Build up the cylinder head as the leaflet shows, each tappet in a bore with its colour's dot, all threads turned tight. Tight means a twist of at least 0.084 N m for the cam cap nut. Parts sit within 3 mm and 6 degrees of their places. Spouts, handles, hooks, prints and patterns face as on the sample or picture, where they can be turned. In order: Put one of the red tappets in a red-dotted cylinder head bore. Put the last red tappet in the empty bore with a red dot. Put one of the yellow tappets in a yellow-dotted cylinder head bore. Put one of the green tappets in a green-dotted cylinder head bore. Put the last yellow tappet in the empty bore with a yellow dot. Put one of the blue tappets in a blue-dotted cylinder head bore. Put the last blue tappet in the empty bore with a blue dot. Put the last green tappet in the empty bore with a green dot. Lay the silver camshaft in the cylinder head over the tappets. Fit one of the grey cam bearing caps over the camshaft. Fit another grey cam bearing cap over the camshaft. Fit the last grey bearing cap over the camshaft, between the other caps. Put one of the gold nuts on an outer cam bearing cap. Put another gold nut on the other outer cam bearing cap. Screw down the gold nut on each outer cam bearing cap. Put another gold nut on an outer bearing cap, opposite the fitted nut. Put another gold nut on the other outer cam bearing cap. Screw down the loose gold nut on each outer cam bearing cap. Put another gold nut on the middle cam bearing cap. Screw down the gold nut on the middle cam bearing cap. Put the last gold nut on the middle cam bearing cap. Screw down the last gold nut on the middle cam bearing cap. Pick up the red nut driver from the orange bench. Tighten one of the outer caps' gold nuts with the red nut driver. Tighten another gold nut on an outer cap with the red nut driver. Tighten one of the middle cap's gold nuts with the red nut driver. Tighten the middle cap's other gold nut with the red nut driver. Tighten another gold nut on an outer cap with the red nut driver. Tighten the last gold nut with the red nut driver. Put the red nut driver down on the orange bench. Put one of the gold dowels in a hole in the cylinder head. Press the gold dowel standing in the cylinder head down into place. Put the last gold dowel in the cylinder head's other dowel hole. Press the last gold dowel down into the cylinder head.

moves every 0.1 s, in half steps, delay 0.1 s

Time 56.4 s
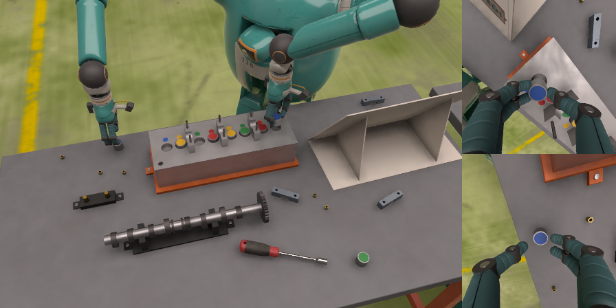C551 R410732457500600500508500400035t500474645i512526647m488525647e408641525 L531710455499600499448499415022t500520645i512480646m488481646e592612439

hold
hold
R502504499 L499502498
R502510499 L501508497
R502520499 L501516497
R499526498 L502520499501500497500
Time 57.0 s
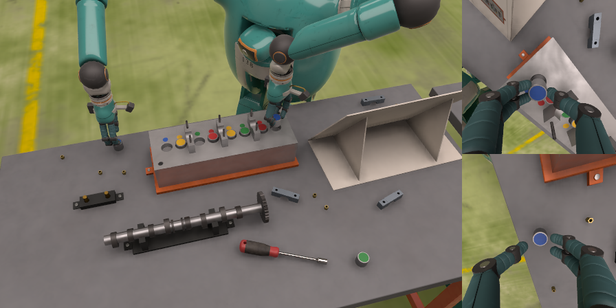C551 R410733457500600500508500400035t500474645i512526647m488525647e408642524 L531712455499600499448499415022t500520645i512480646m488481646e591613438

R499528498 L500522500
R500524500 L500522500500500500500
R501516502 L500516500
R500508500 L500508500
hold
